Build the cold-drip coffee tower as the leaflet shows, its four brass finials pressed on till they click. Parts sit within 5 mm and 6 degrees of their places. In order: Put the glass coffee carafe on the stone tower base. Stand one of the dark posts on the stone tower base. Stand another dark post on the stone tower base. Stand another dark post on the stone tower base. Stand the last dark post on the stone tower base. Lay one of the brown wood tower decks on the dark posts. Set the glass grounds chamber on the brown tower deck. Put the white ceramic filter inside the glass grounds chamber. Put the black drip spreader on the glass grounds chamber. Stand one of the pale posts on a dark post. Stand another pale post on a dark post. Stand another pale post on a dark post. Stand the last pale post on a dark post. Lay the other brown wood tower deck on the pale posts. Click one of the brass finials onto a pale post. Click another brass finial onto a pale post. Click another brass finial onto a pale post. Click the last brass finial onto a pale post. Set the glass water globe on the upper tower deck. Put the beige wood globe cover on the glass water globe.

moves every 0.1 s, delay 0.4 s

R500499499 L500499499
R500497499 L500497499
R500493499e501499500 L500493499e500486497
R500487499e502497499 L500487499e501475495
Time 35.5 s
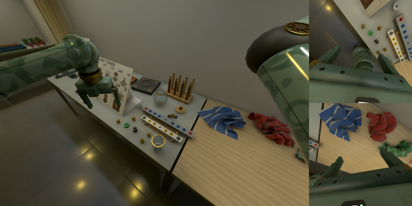C543 R629557322501600500600499510110e559516305 L443578329500600500600500510110e390535281 E495543

R501481498501500500500e503492497 L500480498501500500500e502471494
R501476498e504487495 L500476498e503470494
R500475499e503484495 L500474499e504470494
R500477499e503484495 L500477500e505472495
R500478499e503483495 L500478500e504473495
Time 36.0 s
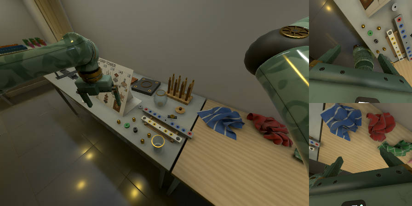C543 R629556323501600500600499510110e560518306 L443577330500600500600500510110e390532282 E495543

R500481499e502485495 L500481499e503478496
R500483500e502486496 L500483499e503481496
R500481500e502485495 L500481500e504478496
R500478499e503482495 L500477500e504475496
R500479499e502483495 L500479499e504476496
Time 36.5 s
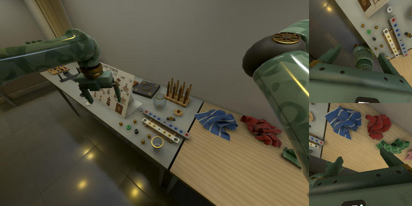C543 R629554327501600501600499510110e561520308 L443575334500600501600500510110e392528283 E495543

R500479500e503482495 L500479499e504476496
R500477500e503481495 L500478500e504475497
R500478499e503482496 L500479500e504476497
R500481499e502485497 L500481499e503479497
R500484500e502487497 L500483500e502482498
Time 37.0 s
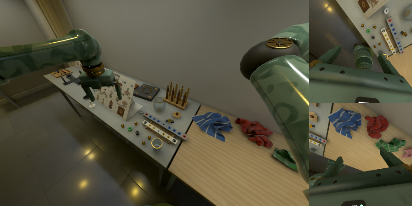C543 R628556332501600501600499510110e562523310 L442576338500600501600500509110e393527285 E495543

R500481500e502484497 L500481500e503480498
R500480500e503483497 L500480500e504477498
R500483500500500500500e503486497 L500483499e503480499
R500489500e502491498 L500488500e502484499
R500494500e501495500 L500494500500500500500
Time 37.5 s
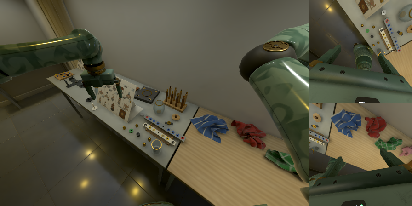C543 R628556335501600501600499510110e563525310 L442576342500600501600500510110e395526287 E495543

Re501501500
hold
R500498500 L500497501500500500500
L500498500
hold
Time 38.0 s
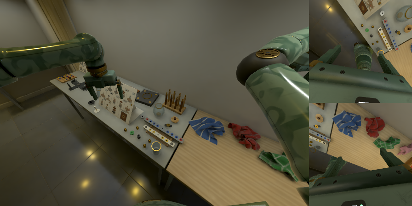C543 R628559337501600501600499510110e564528312 L442579344500600500600500510110e396525288 E495543

R501499499 L500499499
R503498498500501499500
R508498495499502497500
R513497491499504496500
R518496489500505495500
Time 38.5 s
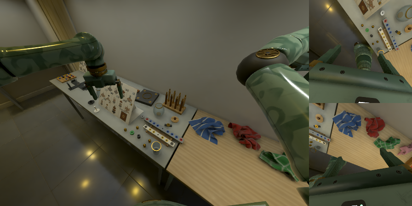C543 R628558337501600501600499510110e564528311 L442579344500600500600500510110e396525288 E495543

R522495486500506493500
R526493483499507490500
R529490480498508488500
R531486477498509487500
R533483474498510485500e519516498
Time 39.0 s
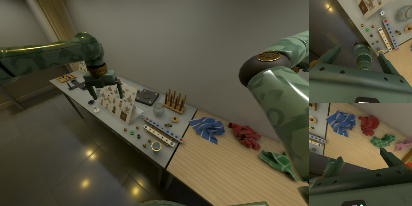C543 R634557333508600500600492503110e567530311 L442579344500600500600500510110e396525288 E495543

R535479472498510482500e520519497
R535474470497510480500e521521495
R532467470496509478500e522521493
R529462471495508475500e523522492
R525456474494508473500e523522490
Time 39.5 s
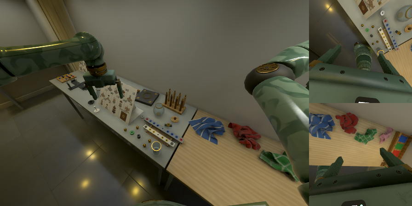C543 R651549321531595493594468487110e574536311 L442578344500600500600500510110e396525288 E495543

R519451478493506471500e525522488
R512446484491504469500e526523485
R503443492489502467500e527523482
R494442501488500466500e527522480
R485440508486498463500e530521476
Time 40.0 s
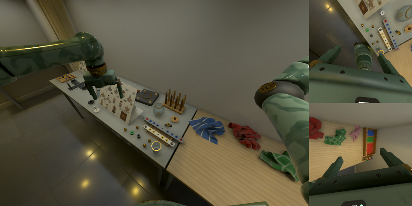C543 R667529307567571478568429479110e586547307 L442578344500600500600500510110e396525288 E495543

R475437512484498458500e535518470
R463435516483497453500e539513463
R449439523482495449500e542506457
R435452535480490448500e542499453
R424475551475484449500e540492450
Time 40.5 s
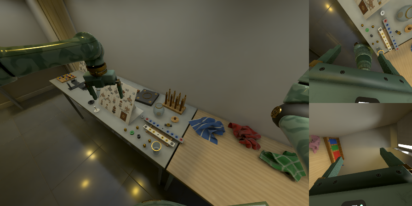C543 R664498306594510469510401497110e601558297 L442578344500600500600500510110e396525288 E495543

R419506564469479453500e537484448
R420541569463475458500e532476448
R427573566456475463500e527468449
R441583554452482465500
R458564538458494464500
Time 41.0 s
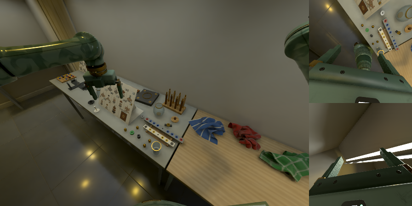C543 R631476326564423499425438522110e622560276 L442578344500600500600500510110e396525288 E495543

R471535527469504462500
R479515521478507460500
R484507516483507458500
R488508512485506458500
R491510508486504459500
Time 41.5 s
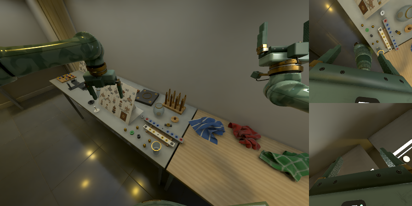C543 R600510354500431572403516515110e634545252 L442578344500600500600500510110e396525288 E495543

R493513504487502460500
R496515500487501461500
R499517496487499461500
R501518491488497463500e498482490
R504518487489495464500e498484490
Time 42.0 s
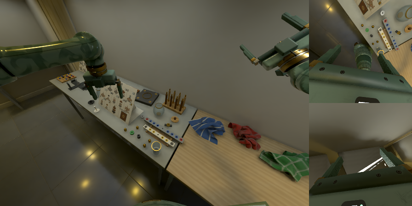C543 R593516362469469590444582509110e636535245 L442578344500600500600500510110e396525288 E495543

R505517484489493465500
R507516481488492467500
R509515478488492469500
R511512475489491470500e496484491
R512510474490489471500e495483492
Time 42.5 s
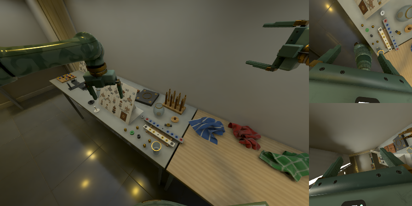C543 R593526358459515590511599488110e635525239 L442578344500600500600500510110e396525288 E495543

R512509473490488473500e495485493
R513508472489488475500e496488493
R514505472490489477500e496489494
R514503473490489479500e496489494
R514501473490488480500e496490495
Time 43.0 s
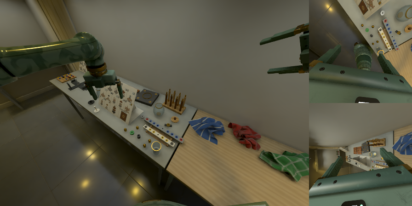C543 R599533345464554576565573479110e633517234 L442578344500600500600500510110e396525288 E495543

R514500475491488481500e496490495
R513499477492489483500e496491495
R512498478492491485500e496492496
R511497479493491487500e496493497
R510496482493492489500e497493497
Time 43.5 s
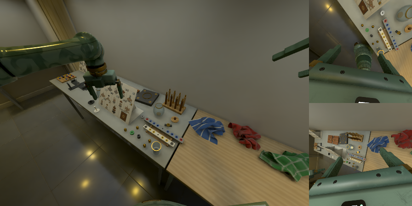C543 R607535330477579557592536487110e631511230 L442578344500600500600500510110e396525288 E495543

R509496484494493490500e497494498
R508497487495494491500e497495498
R506497489496495493500e498496498
R505497491497496495500
R504498494498497496500
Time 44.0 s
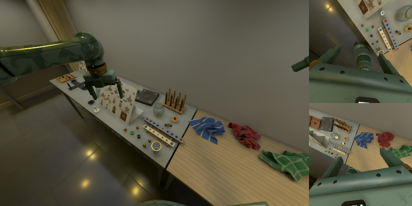C543 R613533319490589544599511501110e629507228 L442578344500600500600500510110e396525288 E495543

R502499496498499498500
hold
R500499500500500500500
hold
hold
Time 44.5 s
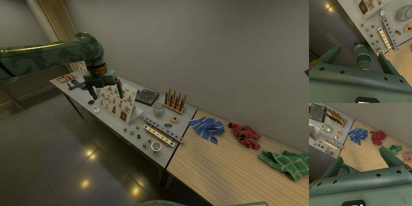C543 R616532315497592538600500508110e628506227 L442578344500600500600500510110e396525288 E495543

R492506498 L490500497500498500476
R482514498 L479500495500496500500
R470522497 L466499491500493500500
R462528496e503507502 L456499489500491500500
R460530495 L450500488500490500500
R463529496 L448500487499489500500
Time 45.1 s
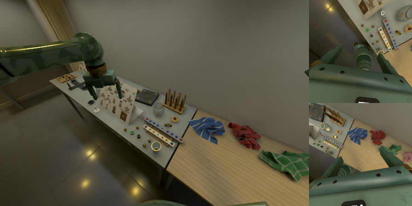C543 R615533314497593537600500508110e628505226 L440579343500600500599500511089e394525287 E495543

R471523497 L448499487499489500500
R481515497 L448500488500490500500
R490507498 L448500487500490500500
L449499487500489501500
L449499487500489501500
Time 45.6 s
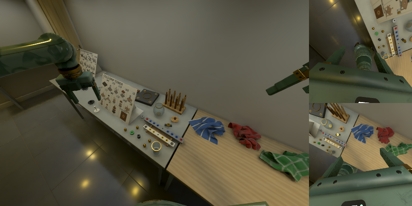C543 R596547313497593538600500508110e629507228 L417578337500600500596500527086e381526275 E495543

L449500488500490501500
L448500488499490500500
L448499488499489500500
L448499487500489501500
L448500487500489501500
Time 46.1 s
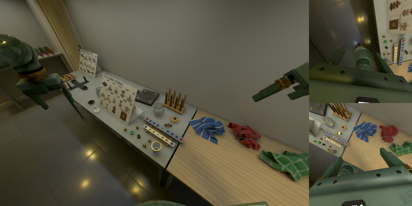C543 R591551312497593537600500508110e629507229 L389578330500600501589499546086e370529261 E495543

L449500488500490501500
L449500488500490501500
L451499489500490501500
L455499490500491501500
L466500492500493501500
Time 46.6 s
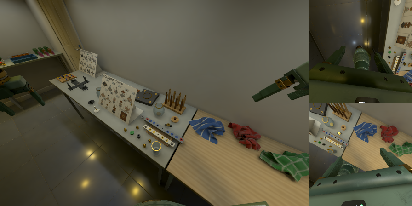C543 R591551312497593537600500508110e629507229 L360578323501600500578500563086e365531252 E495543

L478500495500495501500
L490499498
hold
hold
hold
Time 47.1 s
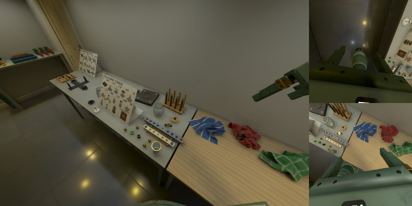C543 R591551312497593538600500508110e629507229 L336578316501600499566500575086e365532252 E495543

hold
B501502498
B504508492
B508516483
B513525473
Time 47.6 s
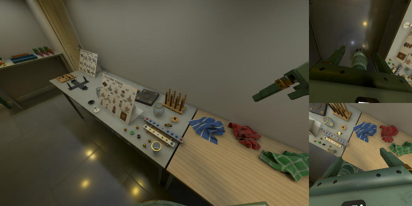C543 R591551312497593537600500508110e629507229 L333578316500600499564501576086e365532252 E495543

L497502502500500499500 B517533465
B521540457
B524545451
B528550445
B530555441
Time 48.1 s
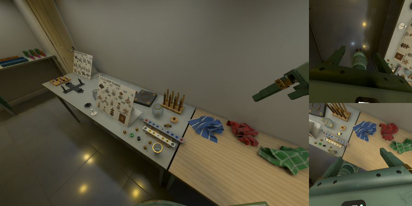C543 R591551312497593538600500508110e630507231 L333578316500600500564500576086e366532250 E495543

B532558437
B533559435
B533560435
L501499500 B533559436
B532557437
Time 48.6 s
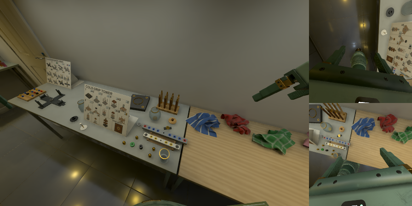C543 R591551312497593538600500508110e632507231 L333578316500600500564500576086e368532248 E495543

B530554441
B527551446
B524545452
B521539458
B517531466
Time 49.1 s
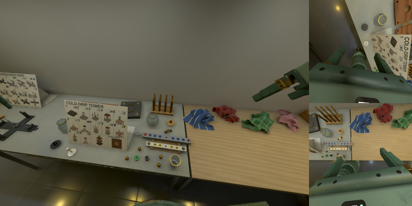C543 R591551312497593538600500508110e633507231 L333578316500600500565500576086e368532248 E495543

B512524474
B508516483
B504507492
hold
hold
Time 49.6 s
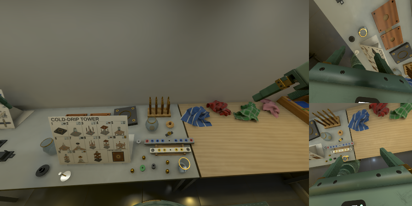C543 R591551312497593537600500508110e631507230 L333579316500600499565500576086e367532250 E495543

hold
hold
hold
R500500500
hold
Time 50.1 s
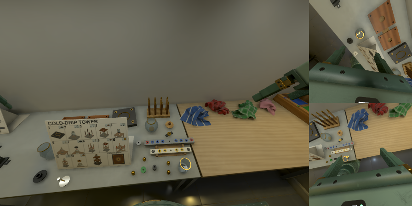C543 R591551312497593537600500508110e629507229 L333578316500600500565500576086e365532252 E495543

hold
hold
hold
R500503500e495494497 L500504500e500507501
R500511500e489491494 L500511500e499518501
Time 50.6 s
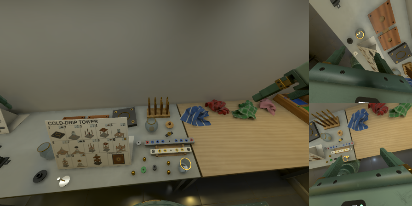C543 R591551312497593537600500508110e629507229 L333578316500600500564500576086e365532252 E495543

R500519500e487496494 L500519500e498527501
R500524500e488502495 L500525500e498530501
R500524500e490506497 L500524501e498528501
R500520500500500500500e492509498 L500520500e498525501
R500518500e493511498 L501518499e498523501
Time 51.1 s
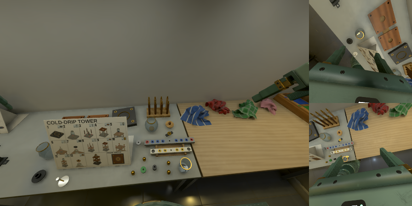C543 R591552312497593537600500508110e627502227 L333579315500600500565500576086e365533252 E495543

R500519499e493512498 L500519499e498524500
R500518499e493512497 L500518500e498523501
R501515499e492512496 L500515500e498522501
R500509499e491510496 L500508499e498519501
R500502499e494503497 Le499511501
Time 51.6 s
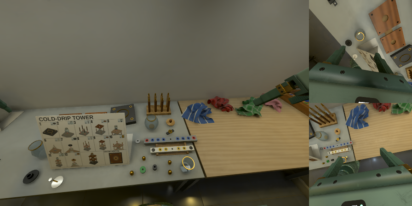C543 R591554309497593537600500508110e622495223 L333580313500600500564500576086e364537249 E495543

Re498499498
hold
hold
hold
L501509500
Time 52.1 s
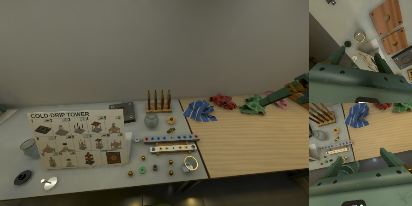C543 R592551306497593538600500508110e619492218 L334578310500600500564500576086e364540247 E495543

L501520499
L502532498
L502542498500499500500
L502548498
L502549498
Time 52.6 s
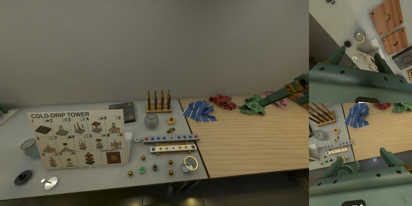C543 R591551306497593537600500508110e619492218 L334581310500600500564500576086e364540247 E495543

L502547498501500500500
L502542498
L501531499
L500520499
L500510500
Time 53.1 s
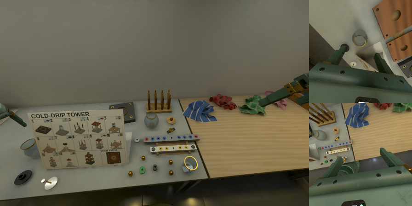C543 R591551306497593537600500508110e619492218 L335604309500600499564501577086e363547244 E495543

hold
hold
hold
hold
L499510498
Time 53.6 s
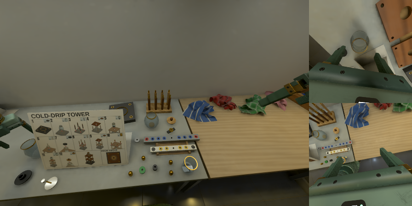C543 R591551306497593537600500508110e619492218 L335617309500600500564500577086e364551244 E495543

L498520497
L498526498500499500500
L498526499
L499520500
L500513500
L500506499
hold
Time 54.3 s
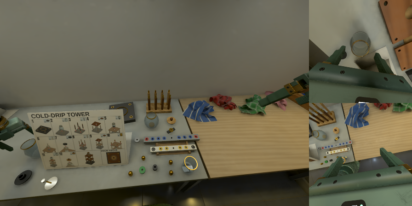C543 R591551306497593537600500508110e619492219 L334624309500600500563500577086e364554245 E495543

hold
L500499500500500500460
L500500500500500500460
L500500500500500500460
L500500499500500500460
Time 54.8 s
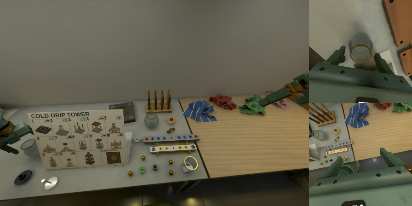C543 R591551306497593537600500508110e619492218 L334631308500600500563500578086e365557246 E495543

L500500500500500500490
L500500500500500500490
L500500500500500500490
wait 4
L500490499
L500479497
L499469488500501499500
L498464476500502499500
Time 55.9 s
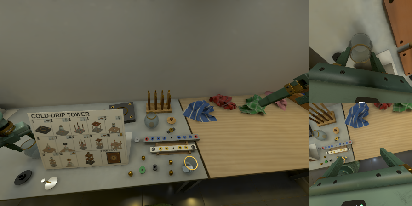C543 R591551306497593537600500508110e619492218 L334631309500600500563500578057e365557246 E495543

L497462467500503500500
L497464461500503500500
L497465458500503499500
L496465458500503499500
L496465458500503499500
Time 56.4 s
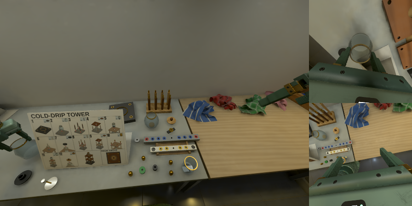C543 R591551306497593537600500508110e619492218 L333619303500600500564500577057e362551238 E495543

L496465458499503499500e504480461
L496465458499503500500e506483463
L496465458500503500500
L496465458500503499500
L496465458500503499500
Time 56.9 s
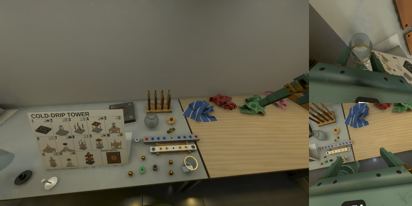C543 R591551306497593537600500508110e619492218 L332600282500600501569500573057e360537216 E495543

L496465459500503500500
L496465458500503500500e514487471
L496465458499503500500e515489473
L496465458499503500500e516487476
L496464459500503499500e517485478
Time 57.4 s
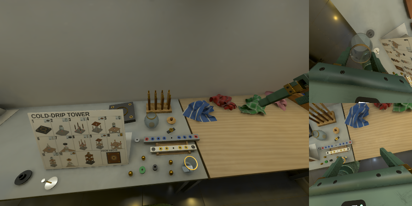C543 R591551306497593537600500508110e619492219 L330582259500600500573499569057e365527196 E495543

L496464459500503499500e516485481
L496466460500503500500
L496470463
L497477473500502500500
L498485483
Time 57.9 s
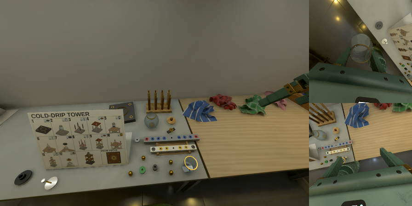C543 R591551306497593537600500508110e619492219 L328563237500600500576499565057e374520182 E495543

L499492492
hold
hold
hold
B500500497
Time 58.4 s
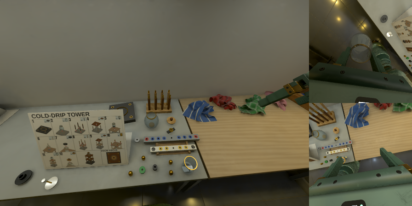C543 R591551306497593537600500508110e619492219 L327549221501600501579499561057e380514176 E495543

B499499490
B498499479
L501499499 B497498467
B496497457
B495497448
B494497439
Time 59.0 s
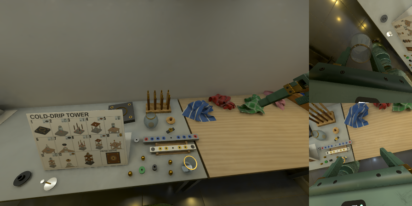C543 R592551306497593537600500508110e619492219 L327549220501600500579499561057e381513176 E495543

B493496432
B492496428
B492496424
B492496422
B492496422
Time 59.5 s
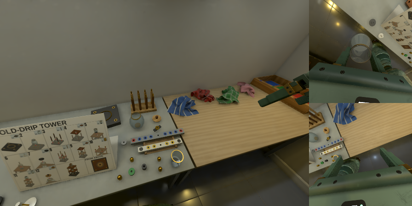C543 R591551306497593537600500508110e619492219 L327549220501600500579499561057e381513176 E495543

B493496423
B493496426
B493496432
B494496438
B495497445
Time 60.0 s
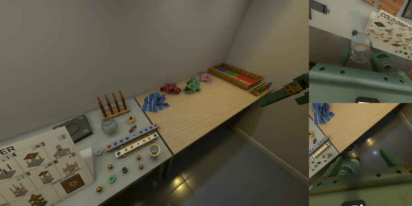C543 R591551306497593537600500508110e619492219 L327549220501600500579499561057e381513176 E495543

B495498455
B496498465
B498498476
B499499487
hold
